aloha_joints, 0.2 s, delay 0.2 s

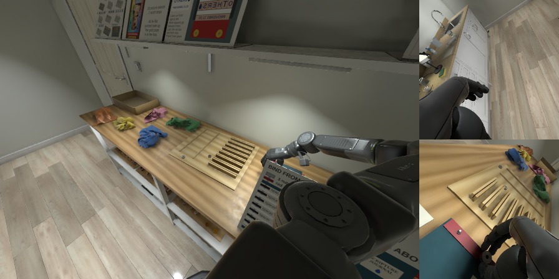R joints 81 119 -113 94 136 -42 -78, 180 -598 65, 0 0 -100, 92 39 0, 18, tips 13 31 124, 24 63 125, 6 63 125, -10 41 57, -22 41 52. L joints 100 94 -61 141 83 -105 70, 275 381 344, 0 0 -100, -87 -50 0, 96, tips 15 12 123, 21 -106 124, 4 -106 125, -13 -107 122, -28 -104 102. Torso joints 378. Base. Head -43 39. Camera 51 -59 622, 57 -53 -62, -68 -73 0
[1.738, 1.642, -1.064, 2.463, 1.450, -1.832, 1.230, 1.00, 0.015, 0.012, 0.123, 0.021, -0.106, 0.124, 0.004, -0.106, 0.125, -0.013, -0.107, 0.122, -0.028, -0.104, 0.102, 1.414, 2.078, -1.966, 1.642, 2.373, -0.737, -1.367, 0.18, 0.013, 0.031, 0.124, 0.024, 0.063, 0.125, 0.006, 0.063, 0.125, -0.010, 0.041, 0.057, -0.022, 0.041, 0.052, 0.378, 0.000, 0.000, 0.000, -0.753, 0.673]

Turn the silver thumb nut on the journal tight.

[1.738, 1.642, -1.064, 2.463, 1.449, -1.832, 1.230, 1.00, 0.015, 0.012, 0.123, 0.021, -0.106, 0.124, 0.004, -0.106, 0.125, -0.013, -0.107, 0.122, -0.028, -0.104, 0.102, 1.527, 1.900, -2.009, 1.383, 2.383, -1.214, -1.876, 0.24, 0.014, 0.028, 0.124, 0.024, 0.065, 0.125, 0.006, 0.066, 0.125, -0.010, 0.041, 0.060, -0.021, 0.040, 0.055, 0.378, 0.000, 0.000, 0.000, -0.751, 0.672]
